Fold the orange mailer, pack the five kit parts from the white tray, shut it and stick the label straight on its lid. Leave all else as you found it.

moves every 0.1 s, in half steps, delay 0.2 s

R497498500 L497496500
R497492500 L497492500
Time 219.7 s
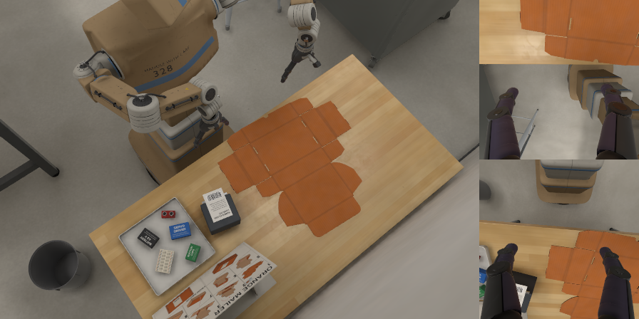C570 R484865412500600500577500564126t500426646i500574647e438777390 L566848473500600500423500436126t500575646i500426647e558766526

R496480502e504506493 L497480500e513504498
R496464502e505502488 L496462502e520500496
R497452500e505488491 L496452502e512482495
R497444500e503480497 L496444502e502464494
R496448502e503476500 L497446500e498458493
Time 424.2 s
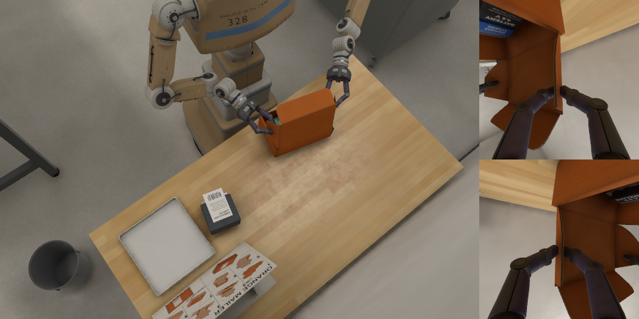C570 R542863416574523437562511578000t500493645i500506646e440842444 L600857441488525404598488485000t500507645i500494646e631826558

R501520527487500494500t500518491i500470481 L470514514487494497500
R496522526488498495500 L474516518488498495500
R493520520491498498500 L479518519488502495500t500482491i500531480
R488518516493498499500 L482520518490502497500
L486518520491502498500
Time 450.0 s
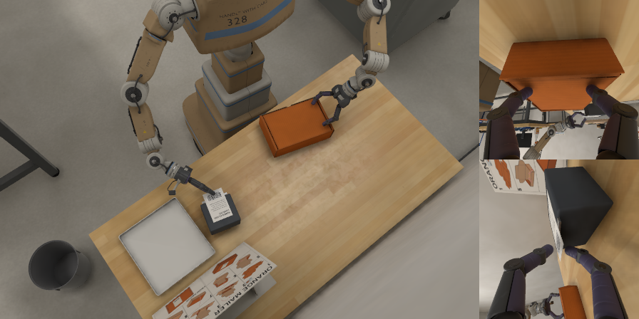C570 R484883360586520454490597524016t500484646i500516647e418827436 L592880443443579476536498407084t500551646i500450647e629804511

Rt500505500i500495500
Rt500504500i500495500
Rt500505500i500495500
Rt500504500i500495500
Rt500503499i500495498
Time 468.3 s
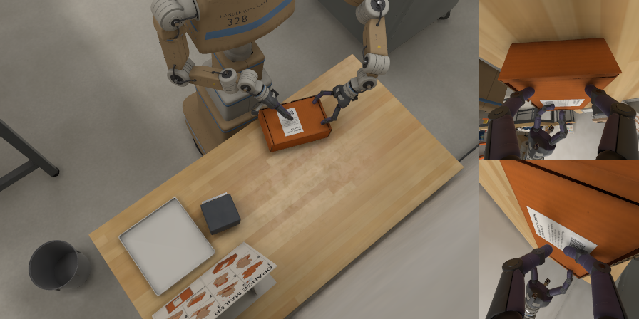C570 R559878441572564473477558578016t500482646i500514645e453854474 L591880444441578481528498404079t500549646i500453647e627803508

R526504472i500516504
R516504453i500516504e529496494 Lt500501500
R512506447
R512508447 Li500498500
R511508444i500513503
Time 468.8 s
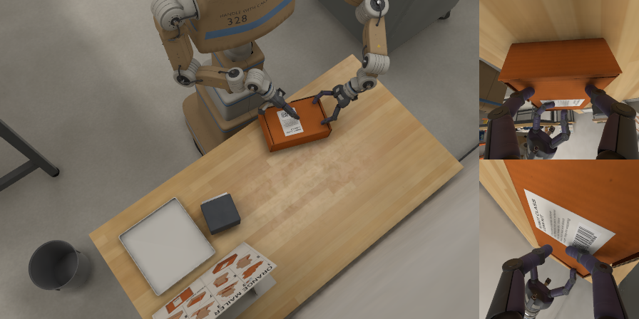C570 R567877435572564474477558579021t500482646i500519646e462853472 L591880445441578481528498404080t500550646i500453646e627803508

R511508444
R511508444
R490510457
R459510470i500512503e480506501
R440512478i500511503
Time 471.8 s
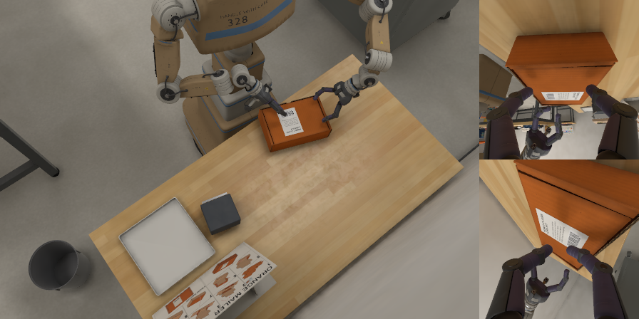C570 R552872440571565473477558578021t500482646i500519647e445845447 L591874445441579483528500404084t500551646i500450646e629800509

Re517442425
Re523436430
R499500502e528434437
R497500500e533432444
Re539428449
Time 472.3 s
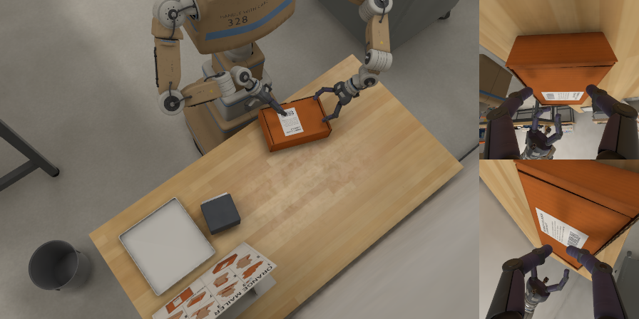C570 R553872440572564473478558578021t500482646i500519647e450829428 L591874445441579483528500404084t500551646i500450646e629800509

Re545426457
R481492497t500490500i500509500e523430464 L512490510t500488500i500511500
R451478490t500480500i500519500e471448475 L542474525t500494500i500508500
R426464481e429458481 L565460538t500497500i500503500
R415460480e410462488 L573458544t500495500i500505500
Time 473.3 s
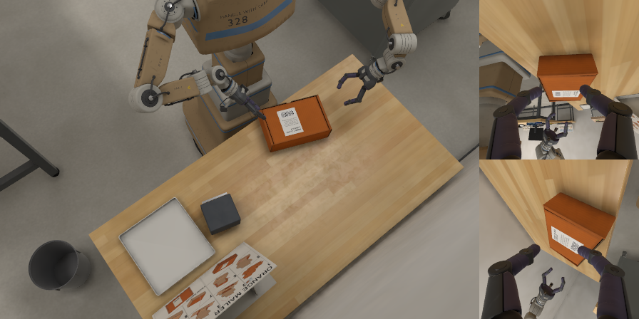C570 R526860433571565473477558578059t500462646i500537647e428801417 L616862458441579482528500404049t500537646i500471645e637789519

R461482490e458466512 L533480520e498478496
R465486491e477446502 L528482519e498482493
R478490492e493454496 L517488514e497488492
Re503480497 Le497496492
hold
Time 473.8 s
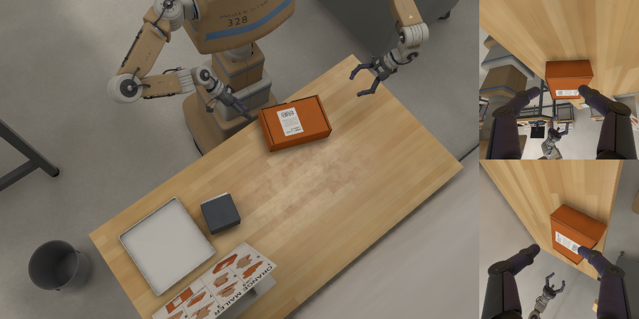C570 R516855430572565474477558578059t500462646i500537647e418791419 L625857463441579483528500404060t500538646i500462646e638783520

hold
hold
L497498503
hold
L496500505
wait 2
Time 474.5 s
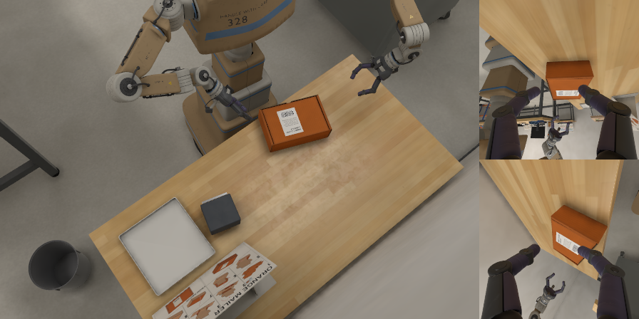C570 R517855430571565474477558578059t500462646i500537647e418790419 L625858463441579483528500404060t500538646i500462646e638783520

R497498503
hold
L496496502
hold
hold
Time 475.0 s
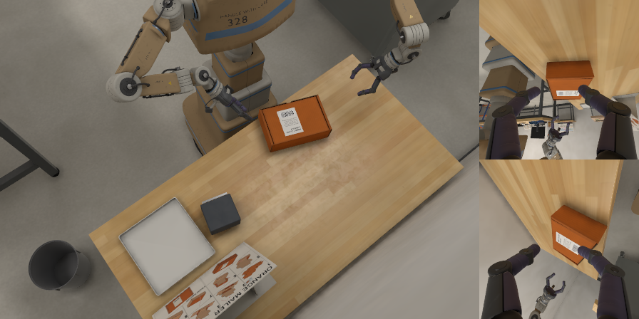C570 R516855430571565474477558578059t500462646i500537647e418790419 L625858463441579483528500404060t500538646i500462646e638783521

hold
hold
hold
hold
hold
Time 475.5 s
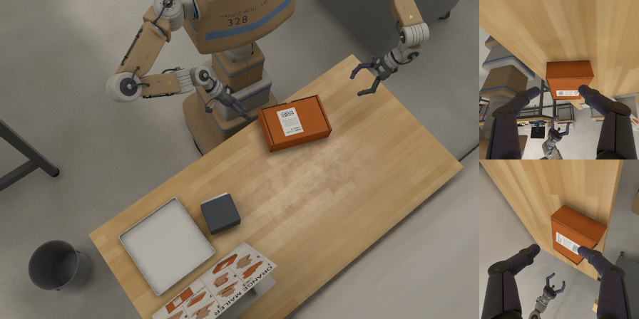C570 R516855430571565474477558578059t500462646i500537647e418790419 L625858463441579483528500404060t500538646i500462646e638783521

done
